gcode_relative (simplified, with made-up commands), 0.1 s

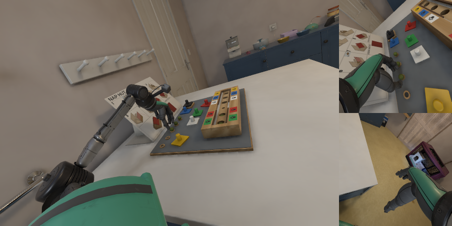R 475 -43 259, 0 0 -100, 100 0 0, 96, tips 15 -12 123, 21 106 124, 4 106 125, -13 107 122, -28 104 102. L 321 683 53, -1 0 -100, -59 -81 0, 36, tips 15 -21 124, 23 -72 125, 7 -72 125, -10 -40 66, -21 -39 60. Base. Head 72 11. Camera 217 89 291, 20 93 -30, 87 -31 -38

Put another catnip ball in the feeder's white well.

T2 G91 G1 X-0.3 Y-0.1 Z-6.5 A0.0 B0.0 C0.0 S26.3
